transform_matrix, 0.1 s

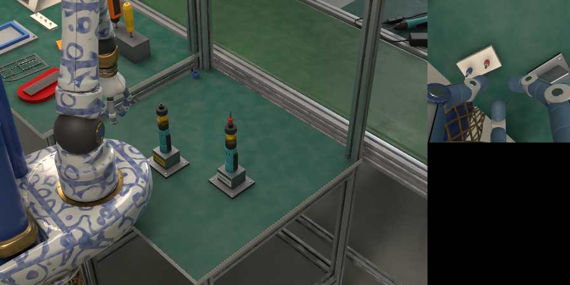R 274 252 902, 0 0 -100, 47 -88 0, 26, tips 0 -22 147, 18 11 146, -18 10 146. Base. Camera -393 -1131 2097, 45 61 -66, 79 -61 -3
matrix: 0.884 0.468 0.004 0.274 0.468 -0.884 0.001 0.252 0.004 0.001 -1.000 0.902; gripper: 0.026; thumb: 0.000 -0.022 0.147; index: 0.018 0.011 0.146; middle: -0.018 0.010 0.146
base: 0.000 0.000 0.000

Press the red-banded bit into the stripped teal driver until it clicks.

matrix: 0.885 0.466 0.004 0.250 0.466 -0.885 0.007 0.260 0.007 -0.005 -1.000 0.867; gripper: 0.027; middle: -0.019 0.010 0.147
